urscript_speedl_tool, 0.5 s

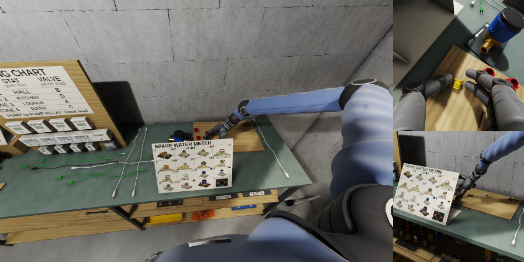R 82 782 629, -59 80 -10, -44 -21 87, 28, tips 0 -26 177, 15 25 178, -15 25 178. Base. Head -16 46. Camera 827, 0 72 69, 100 0 0

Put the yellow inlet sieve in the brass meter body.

speedl(in_tool([0.016, 0.008, -0.002, 0.25, -0.69, 0.03]), a=5)
rq_move(208)
set_thumb([0.000, 0.000, 0.000])
set_index([0.000, 0.000, 0.000])
set_middle([0.000, 0.000, 0.000])
set_base([0.000, 0.000, -0.002])
set_head([0.00, 0.00])
